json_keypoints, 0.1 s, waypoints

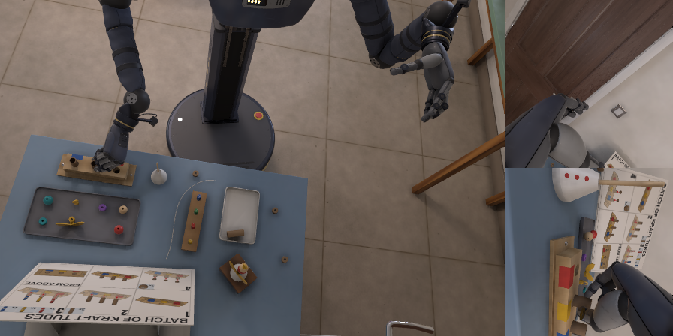R 368 -472 52, 16 -80 -57, 98 17 4, 5, tips 15 33 125, 15 62 125, 7 44 68, -10 41 61, -21 40 55. L 456 249 535, 48 -87 -12, -87 -49 5, 96, tips 15 12 123, 21 -106 124, 4 -106 125, -13 -107 122, -28 -104 102. Camera 849 -274 1194, -35 21 -92, 14 98 17
{"right": {"points": [348.2, -375.7, 121.1, 355.3, -474.2, 51.8, 380.3, -469.9, 52.8], "thumb": [15.5, 32.6, 124.5], "index": [15.5, 62.0, 125.3], "middle": [6.8, 43.9, 67.8], "ring": [-9.7, 41.1, 60.7], "little": [-21.1, 39.8, 55.0]}, "left": {"points": [398.7, 353.0, 550.3, 405.3, 220.5, 538.1, 506.6, 276.8, 532.6], "thumb": [15.0, 12.0, 123.1], "index": [21.1, -105.6, 124.2], "middle": [4.0, -106.2, 125.3], "ring": [-12.6, -106.9, 121.5], "little": [-28.2, -104.4, 102.2]}}

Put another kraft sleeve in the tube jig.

{"right": {"points": [348.3, -375.8, 120.3, 353.8, -474.6, 50.9, 382.1, -469.7, 52.1], "thumb": [15.4, 29.8, 124.7], "index": [15.4, 65.0, 125.6], "middle": [6.7, 44.0, 68.0], "ring": [-9.8, 41.1, 60.7], "little": [-20.8, 39.8, 55.1]}, "left": {"points": [398.9, 352.4, 550.6, 405.5, 219.8, 538.4, 506.8, 276.1, 532.8]}}
